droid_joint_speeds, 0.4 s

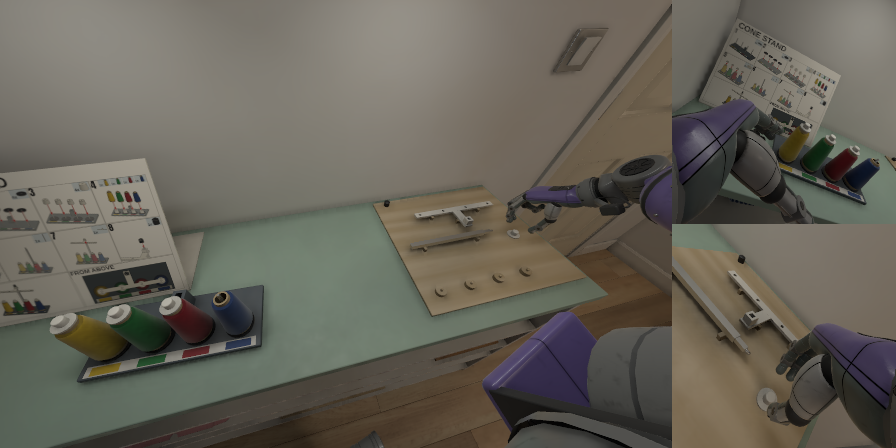R joints 137 106 -126 60 129 -52 -66, 292 -691 56, 0 0 -100, 100 7 0, 37, tips 14 21 124, 24 73 125, 6 72 125, -10 41 66. L joints 136 119 -119 104 146 -55 -16, 336 394 176, 6 -86 -50, -100 -7 0, 96, tips 15 12 123, 21 -106 124, 4 -106 125, -13 -107 122. Torso joints 411. Base. Head -29 46. Camera 164 -39 493, 61 -34 -72, -48 -87 0

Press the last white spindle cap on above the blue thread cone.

[0.14, -0.05, -0.29, -0.11, 0.19, 0.07, -0.16, 0.73, 0.002, 0.012, 0.000, 0.000, -0.012, 0.000, 0.000, -0.013, 0.000, 0.000, 0.000, 0.000, 0.00, 0.00, 0.00, 0.00, 0.00, 0.00, 0.00, 0.00, 0.000, 0.000, 0.000, 0.000, 0.000, 0.000, 0.000, 0.000, 0.000, 0.000, 0.000, 0.000, 0.000, 0.000, 0.000, 0.000, 0.00, 0.00]
